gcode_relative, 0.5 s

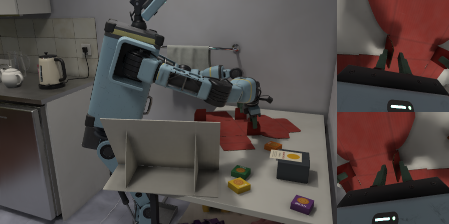R 609 -79 61, 21 21 -95, -7 -97 -23, 35. L 620 129 62, 8 -24 -97, -7 -97 23, 30. Base. Camera -4 -1497 641, 12 94 -32, 99 -14 -3

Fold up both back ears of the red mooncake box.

T1 G91 G1 X13.3 Y-13.7 Z-22.6 A-13.0 B2.3 C0.2 S29.9
T2 G91 G1 X-0.4 Y11.1 Z-15.8 A12.8 B4.8 C-0.4 S21.5
